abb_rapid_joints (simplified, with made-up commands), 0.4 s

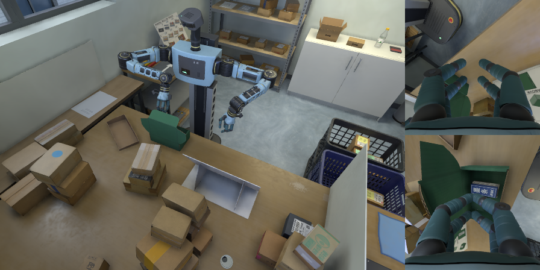R joints 95 40 -100 133 62 -82 -82, 410 -76 203, 44 5 -90, -90 4 -44, 0, tips 19 -5 131, 19 6 132, -19 4 131, -19 -8 131. L joints 98 96 -106 124 97 -75 -110, 359 340 168, 4 -25 -97, 72 68 -14, 21, tips 18 18 131, 19 -18 131, -19 -18 131, -19 18 131. Torso joints 687. Base. Camera 1391 591 1186, -65 -25 -72, -39 92 3
T_ROB_R: MoveAbsJ [95.0,39.9,-99.5,133.0,62.0,-82.1,-81.9], v10, fine, tool0;
T_ROB_R: g_MoveTo 0.0;
T_ROB_R: Set_thumb [18.5,-5.5,131.1];
T_ROB_R: Set_index [18.6,6.4,132.1];
T_ROB_R: Set_middle [-18.6,4.5,130.9];
T_ROB_R: Set_ring [-18.6,-8.1,130.9];
T_ROB_L: MoveAbsJ [98.5,96.4,-106.3,124.1,96.8,-75.0,-109.8], v10, fine, tool0;
T_ROB_L: g_MoveTo 20.7;
T_ROB_L: Set_thumb [18.5,18.4,130.8];
T_ROB_L: Set_index [18.6,-18.5,130.7];
T_ROB_L: Set_middle [-18.6,-18.0,131.1];
T_ROB_L: Set_ring [-18.6,18.1,131.2];
Set_torso [686.8];
Set_base [0.0,0.0,0.0];

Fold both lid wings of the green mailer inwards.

T_ROB_R: MoveAbsJ [93.5,65.5,-95.3,129.7,82.9,-69.5,-113.3], v300, fine, tool0;
T_ROB_R: g_MoveTo 15.6;
T_ROB_R: Set_thumb [18.5,-16.7,131.1];
T_ROB_R: Set_index [18.6,16.1,131.0];
T_ROB_R: Set_middle [-18.6,16.4,130.9];
T_ROB_R: Set_ring [-18.6,-16.5,130.9];
T_ROB_L: MoveAbsJ [97.7,82.1,-104.7,116.5,105.1,-66.8,-131.6], v200, fine, tool0;
T_ROB_L: g_MoveTo 11.1;
T_ROB_L: Set_thumb [18.5,15.5,130.5];
T_ROB_L: Set_index [18.6,-14.5,130.2];
T_ROB_L: Set_middle [-18.6,-14.1,130.0];
T_ROB_L: Set_ring [-18.6,14.2,130.1];
